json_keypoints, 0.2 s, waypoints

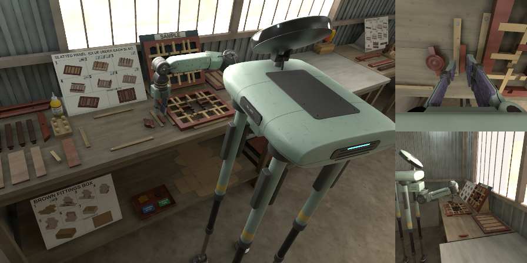R 539 313 61, 0 0 -100, 24 -97 0, 22. Base. Camera -547 612 861, 70 -34 -63, -35 -93 11
{"arm": {"points": [539.1, 313.1, 181.2, 533.9, 333.4, 61.2, 544.0, 292.5, 61.2]}, "base": [0.0, 0.0, 0.000]}

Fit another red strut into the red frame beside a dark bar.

{"arm": {"points": [537.3, 308.4, 166.2, 532.1, 328.7, 46.2, 542.3, 287.8, 46.2]}, "base": [-0.5, 0.2, 0.000]}
